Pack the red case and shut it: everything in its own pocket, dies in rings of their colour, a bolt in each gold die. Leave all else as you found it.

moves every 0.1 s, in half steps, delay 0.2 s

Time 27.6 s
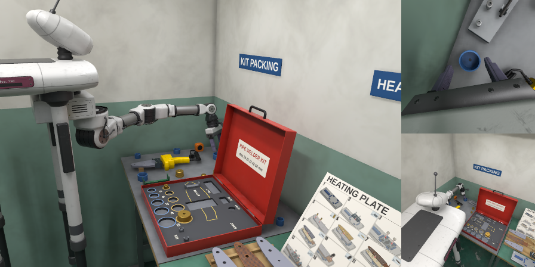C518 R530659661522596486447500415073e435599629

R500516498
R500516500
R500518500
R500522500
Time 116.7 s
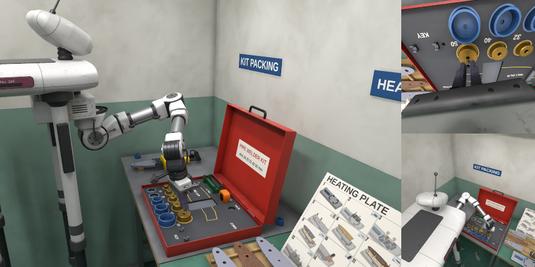C518 R489655499515599508452500588011e475577583

R500498500
hold
hold
hold
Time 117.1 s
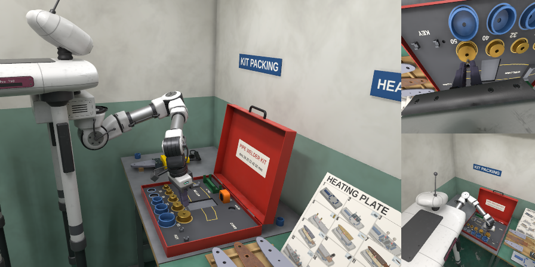C518 R489652500515599508452500588011e474575583

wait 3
R502510500
R502518500
R502522500
R502522500
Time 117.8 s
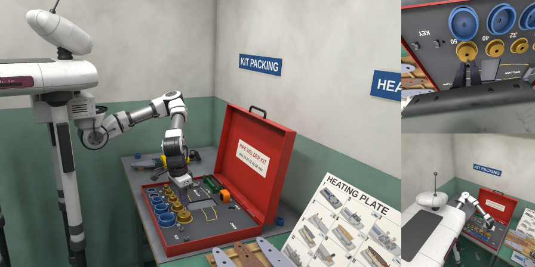C518 R489652500515598508452500588011e474575583

R500524500
R500528500
R500538500
R502546502
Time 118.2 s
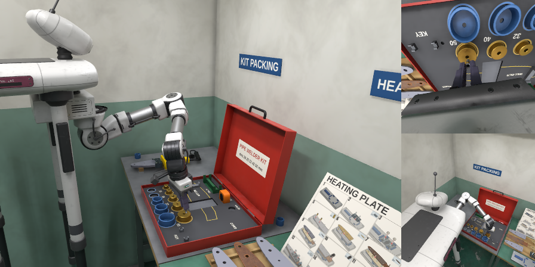C518 R489655499516598509452500588011e475576582

R502548502
hold
R504506500500500500500
hold
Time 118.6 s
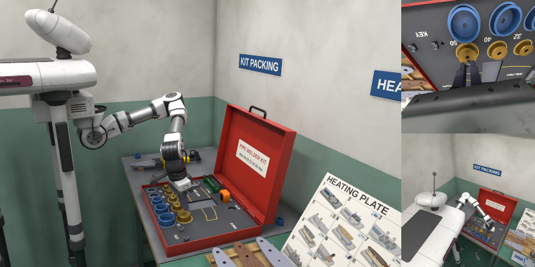C518 R489655499517598509452500588011e475576582

hold
hold
R502506500
R502504500500500502500
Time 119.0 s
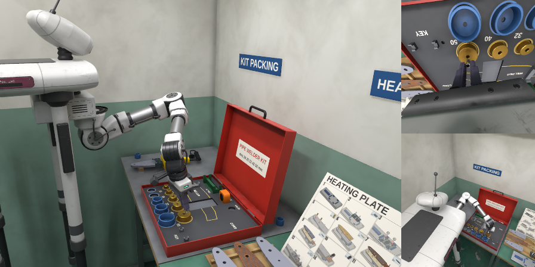C518 R490655499518598509452500588011e475576582

R500502500
R500500500
hold
R500496500500500502500
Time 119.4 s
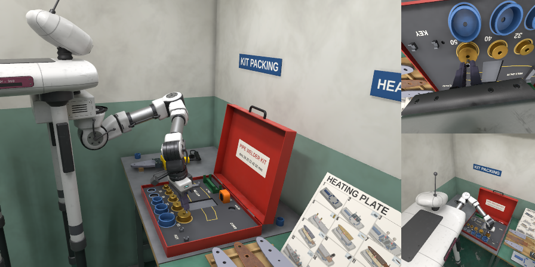C518 R490655499517598509452500588011e475576582

R498492500498500506500
R498490500493500514500
R496492500488500525500
R496498500486498529500
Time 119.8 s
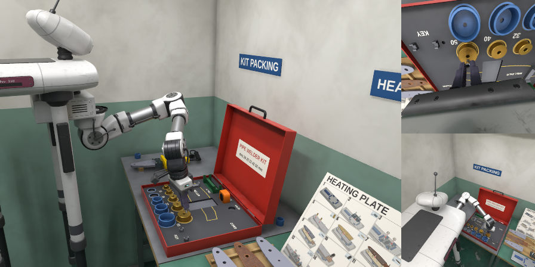C518 R489654499514599508452500588011e475576582

R496502498488498527500
R498504498491500519500
R498502500495500510500
hold
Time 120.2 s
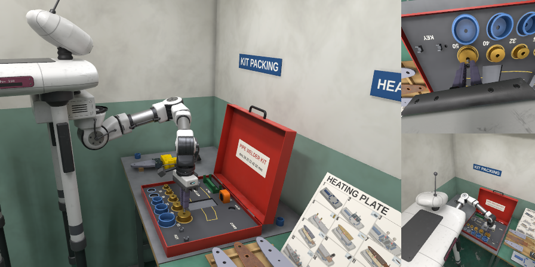C518 R489653499495600499452498587011e474582587

R500500500500500500500
hold
hold
hold
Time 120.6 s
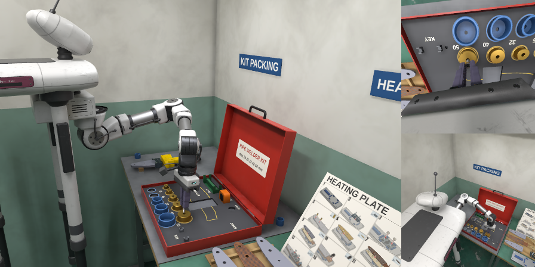C518 R488653499492600498452498588011e474584588

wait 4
R500500502
hold
hold
R500502500
R500506500
R500512500
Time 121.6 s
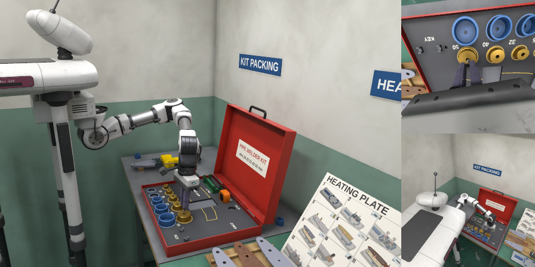C518 R488653499492600498452498588011e474584588

R500516500
R500518500
R500520500
R500520500
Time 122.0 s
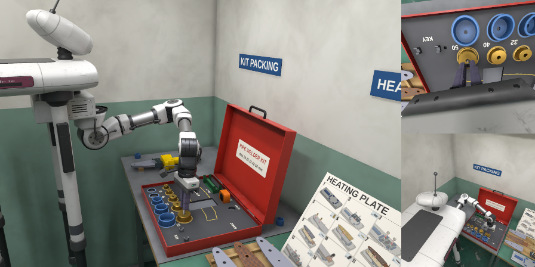C518 R488656499492600498452498588011e474585588

R500518500
R500516500
R500510500
hold
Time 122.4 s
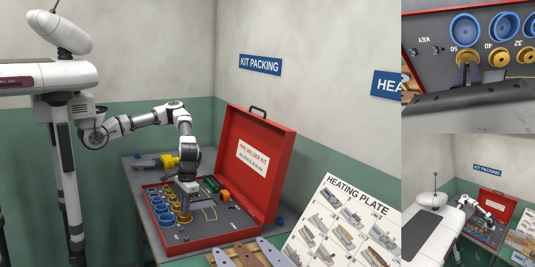C518 R488660499492600498452498588011e475587588

R500504500
hold
R500504500500500500514
hold
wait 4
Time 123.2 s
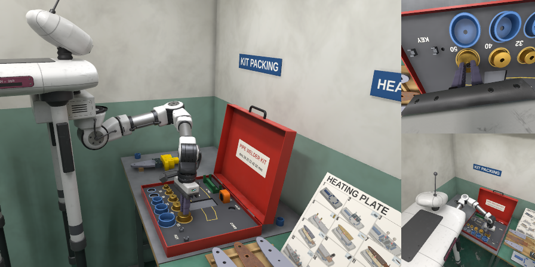C518 R488660499493600498452498588020e475587588

R500498500
R500488500
R500474504
R503466520
R507464542502500498500
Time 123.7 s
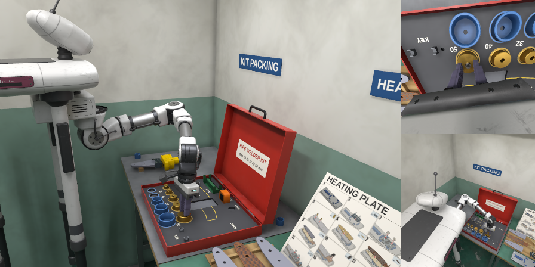C518 R488660499493600498452498588025e475587588

R511474573
R514486599502500496500
R519496615502500496500
R517502617504502496500
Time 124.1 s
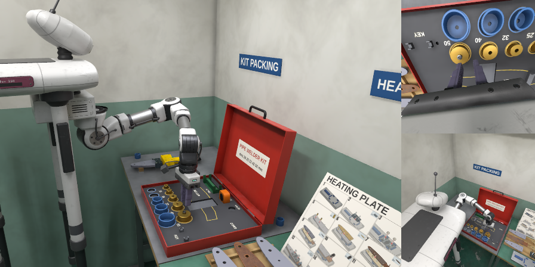C518 R490653507494600499452498588025e470583595

R517506617504500496500
R517506617504500496500
R519504617504500496500
R519504615504500496500
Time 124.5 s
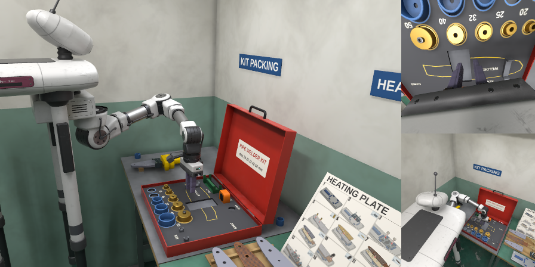C518 R494653531497600500452499588025e456582612

R519504615504500494500
R517504617504500494500
R517504617504500496500
R517504615504500496500
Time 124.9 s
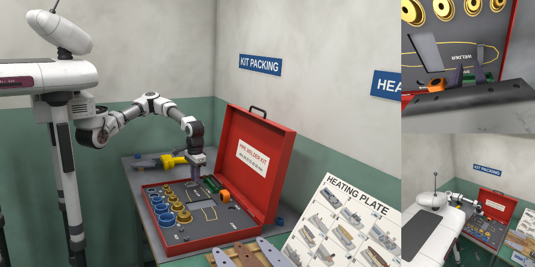C518 R498654555501600501452499588025e441583624

R519504615504500496500
R517502617504500494500
R517502617
R519504615504500496500
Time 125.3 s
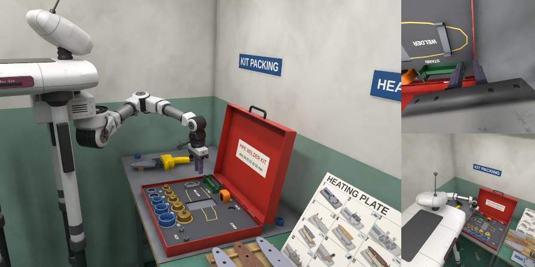C518 R502655579504600503452499588025e428584631

R529504612504500496500
R537504610504500494500
R553504603504500494500
R568502592504500494500
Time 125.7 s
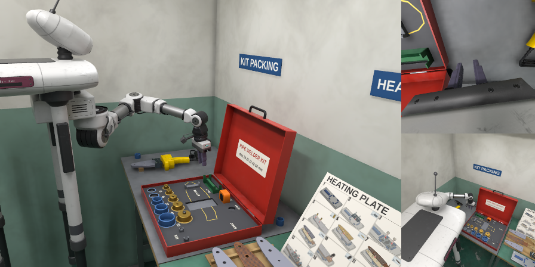C518 R507656603507600505452499588025e420586634

R587502575504500494500
R598504560504500494500
R605504550504500494500
R603506542
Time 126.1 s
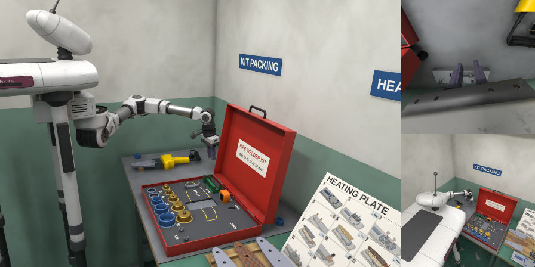C518 R521657622511599506452500588025e425589633

R582512529504500496500
R557516518504500496500
R531510508
R512504501
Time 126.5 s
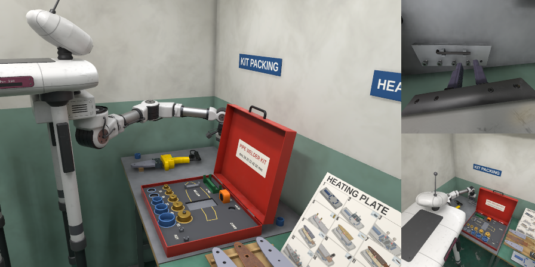C518 R541659631514599507453500588025e442594625

hold
hold
hold
hold
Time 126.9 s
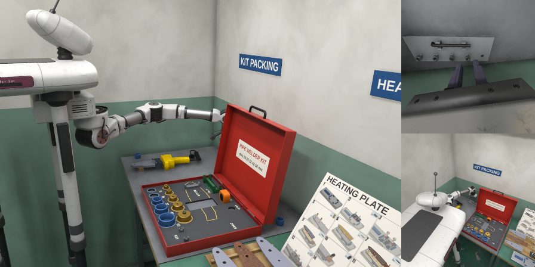C518 R545660632515599508453500588025e445595623

hold
R500516500
R500530500
R500536500
R500528500
R500516500
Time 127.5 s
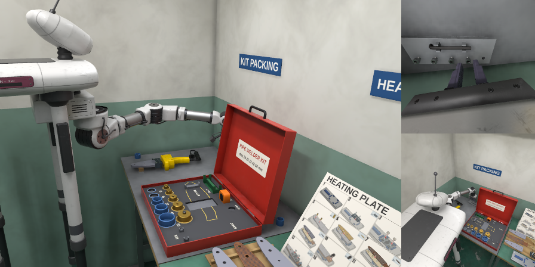C518 R545664632515598508452500588025e445597623

hold
R500500500
hold
R500500500500500500476
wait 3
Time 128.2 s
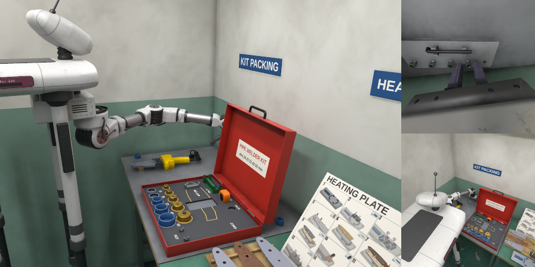C518 R545667632515598508452500588025e446598623

hold
hold
R500496500
R500480500
R498460500
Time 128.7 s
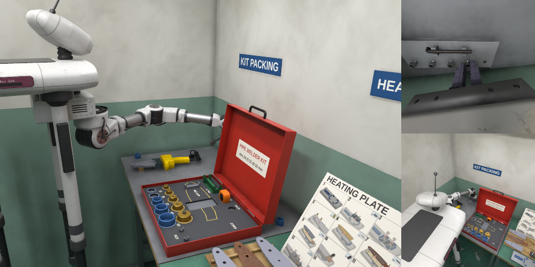C518 R545667632515598508452500588012e446598623

R486446495
R469446488
R442454478
R416468467
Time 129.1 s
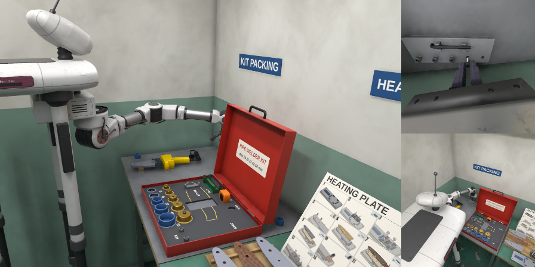C518 R544660631515598509452500588012e444595624

R401482458
R397492448
R404498436
R413500423e439488516
